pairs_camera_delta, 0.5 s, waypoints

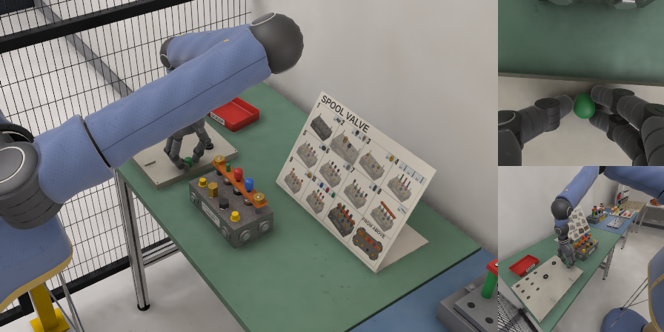R -176 -20 1854, 0 77 63, -83 36 -43, 19, tips 0 -21 176, 15 21 177, -15 20 177. Base. Camera 1174, 0 -78 -63

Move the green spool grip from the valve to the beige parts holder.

position x=+0 y=-11 z=-12 rotation rx=-0.1 ry=+0.0 rz=+0.4 grip=+6 thumb thumb_x=+0 thumb_y=-3 thumb_z=+0 index index_x=+0 index_y=+4 index_z=+0 middle middle_x=+0 middle_y=+1 middle_z=+0 | base forward=+0 left=+0 turn_left=+0.0
